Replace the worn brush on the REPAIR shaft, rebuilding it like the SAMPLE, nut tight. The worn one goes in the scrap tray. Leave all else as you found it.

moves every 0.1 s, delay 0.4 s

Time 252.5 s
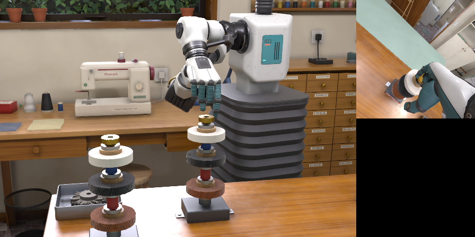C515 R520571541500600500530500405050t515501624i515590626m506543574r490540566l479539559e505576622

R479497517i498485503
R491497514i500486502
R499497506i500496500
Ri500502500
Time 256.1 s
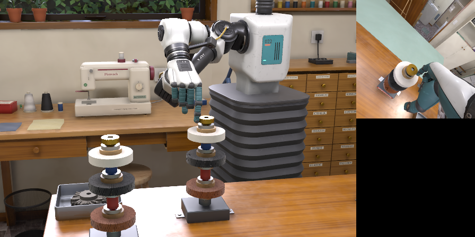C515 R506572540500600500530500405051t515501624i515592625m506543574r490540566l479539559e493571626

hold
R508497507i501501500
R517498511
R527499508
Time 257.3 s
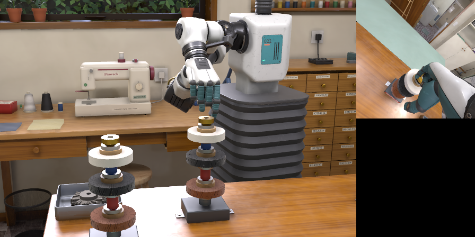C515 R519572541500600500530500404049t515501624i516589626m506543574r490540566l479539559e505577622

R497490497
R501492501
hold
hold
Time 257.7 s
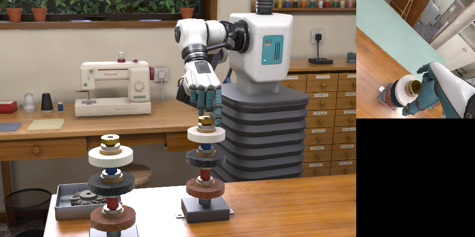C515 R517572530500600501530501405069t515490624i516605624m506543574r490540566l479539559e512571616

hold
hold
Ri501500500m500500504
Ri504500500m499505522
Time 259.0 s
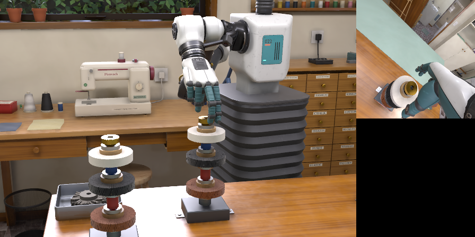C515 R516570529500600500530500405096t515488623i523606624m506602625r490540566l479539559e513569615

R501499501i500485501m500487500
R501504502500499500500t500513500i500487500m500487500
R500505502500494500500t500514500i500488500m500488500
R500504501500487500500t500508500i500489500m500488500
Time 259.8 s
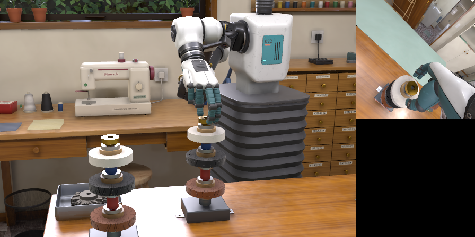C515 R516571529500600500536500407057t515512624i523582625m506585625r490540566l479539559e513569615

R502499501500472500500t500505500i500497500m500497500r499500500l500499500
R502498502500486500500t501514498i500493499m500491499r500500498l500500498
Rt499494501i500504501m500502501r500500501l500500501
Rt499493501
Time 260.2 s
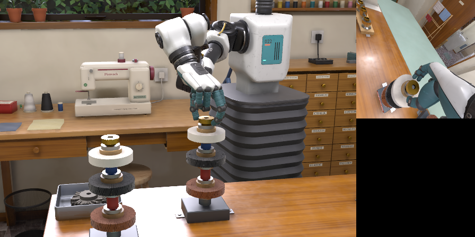C515 R516572529500600500577500436047t515516624i523577625m506579625r490540566l479539559e512561612

Rt499497501i500497501m500496501
Ri500494500m500495500r500500501
Ri500493500m500494500
Ri500493500m500494500
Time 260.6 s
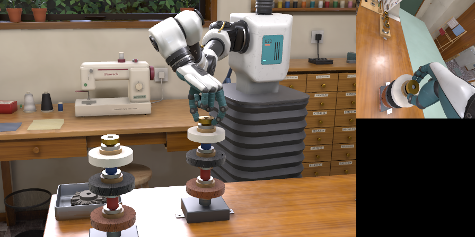C515 R516572529500600500588500452039t516520624i523574625m506575625r490540565l479539559e515553608

Ri500493500
Ri500498499m500494499
Rt500503500i500495499m500499500
Rt501516496i499490497m500494497r500500499l500500499
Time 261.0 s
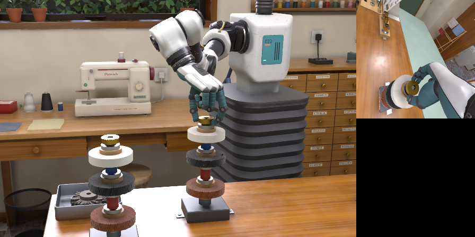C515 R517572529500600500588500452036t515519625i524570626m506570626r490540566l479539559e515553608

Rt502529492i498483495m499488495r500500497l500500497
R500498503t503536487i497479493m499483492l501500497
Rt502527492i497482495m499487495r500500497
Rt502525493r500500497l501501498
Rt503529491i496481494m500486494l501501498
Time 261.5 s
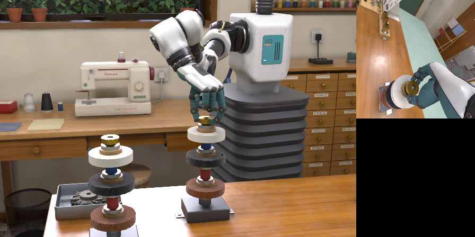C515 R517572529500600500588500452030t515521624i524567626m506566625r490540565l478539559e515553608

Rt503532489i497479493m500485494r500500497l500500498
Rt503534488i497478492m500484493l500500498
R500498502500506500500r500501497l500500498
R500498502500517500500l500501498
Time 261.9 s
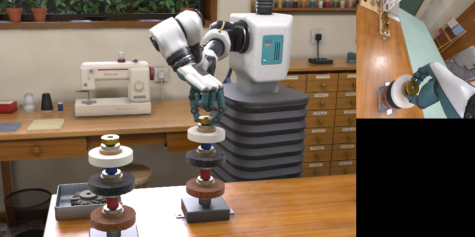C515 R517572529500600500588500452029t515522624i524567626m505565625r490540561l479540555e515553608

R500498503499525500500
R500498502499529500500t506534488r499501498l500501499
R499498502500530500500
R499498502500529500500t510534488m499483492r500501499l500501499
R499498501500529500500
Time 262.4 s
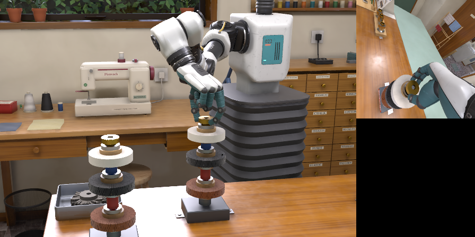C515 R517573529500600500582500443028t513522624i526566626m506565625r490541558l479540553e513557610

R500498502500530500500t511534488r500502499
R500498502500526501500
R500498502500518501500t513534487
R500497502500512500500
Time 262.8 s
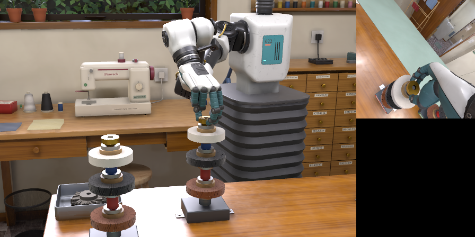C515 R517573529500600500552500414028t510523624i526566626m506566625r490542556l478541551e511568615

R500498502500510500500t515534487
R501498502500497500500
Rt516534488i495479492
hold
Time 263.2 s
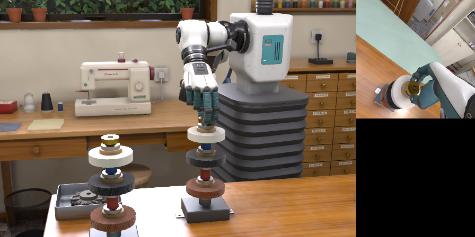C515 R516573529500600500519500402027t509523624i526565626m506566625r490543556l478542551e514572616

hold
Rt515535487
Rt510522494i496486496m499490496
Rt502504500i499498500m500498500
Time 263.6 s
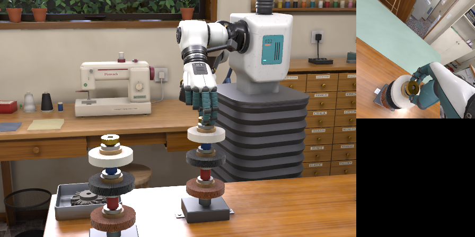C515 R516573529500600500518500402027t511523624i526566626m506565625r490543556l478542551e514572616

Rt500498500i500502500m500502500
Rt501496500i501503500m500503500
Rt502494499i500508499m500507499r500499501l500499501
Rt503492500i500512499m500512500r500499502
Rt503496500i498508499m500508500r500498506l501498505
Rt502500501i498503500r500499504l501499503
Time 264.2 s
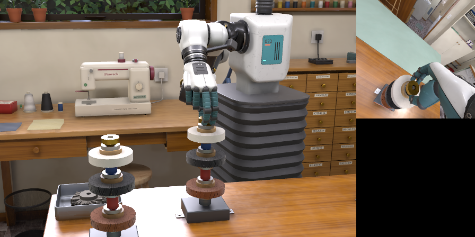C515 R516572529500600500518500402032t511521624i526568626m506568625r490543556l478542551e514572616

R501494501t501494500i498508500m500508500r500499507l501498504
R501484502t501482500i499519500m500520500r500499505l500499504
R501475503t501476499i500526499m500527500r500499503
R500471507t500480499r500500502
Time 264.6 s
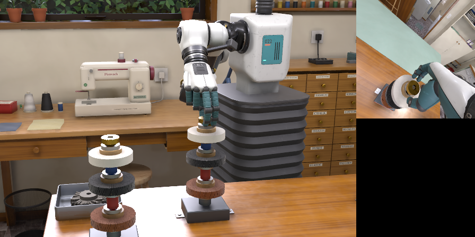C515 R516573529500600500518500402049t514514624i525578625m506578625r490541560l478540554e514573616

R498471516l501500501
R495475530
R494480541
R493482545
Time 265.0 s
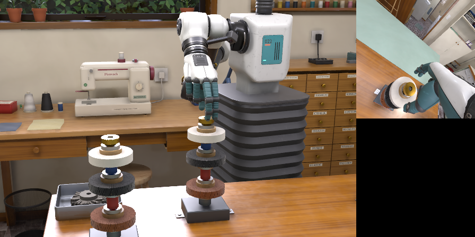C515 R516566529500600500518500402092t515494624i524602625m506601626r490540565l478539558e516570614

R494484541
R496488531
R498492520
R500495510
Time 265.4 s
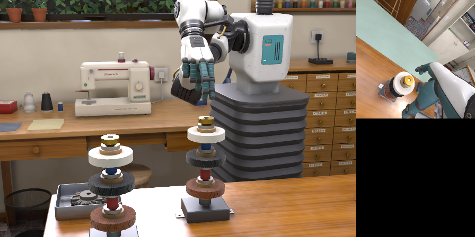C515 R514557542500600499518499402096t515488623i524606624m506606625r490541566l479539559e508569616

hold
hold
hold
R501498501
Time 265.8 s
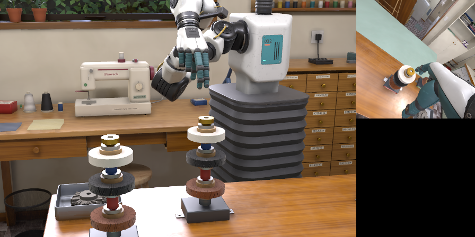C515 R512553554500600499518499402096t515488623i524606624m506606625r490541566l479539559e493567624

hold
hold
hold
hold
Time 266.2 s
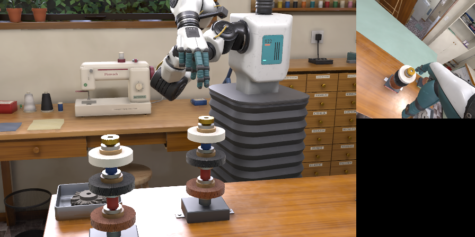C515 R512553554500600500518500402096t515488623i524606624m506606625r490541566l479539559e492567625

hold
hold
hold
hold
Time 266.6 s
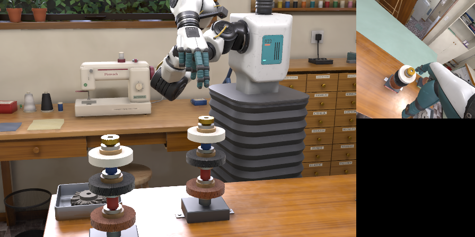C515 R512553554500600500518500402096t515488623i524606624m506606625r490541566l479539559e492567625

hold
hold
hold
hold
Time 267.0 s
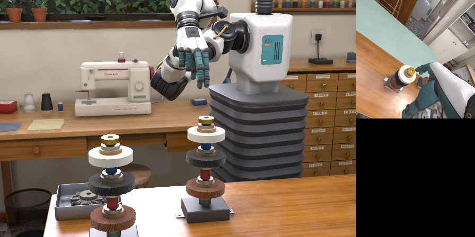C515 R512553554500600500518500402096t515488623i524606624m506606625r490541566l479539559e492567625

done
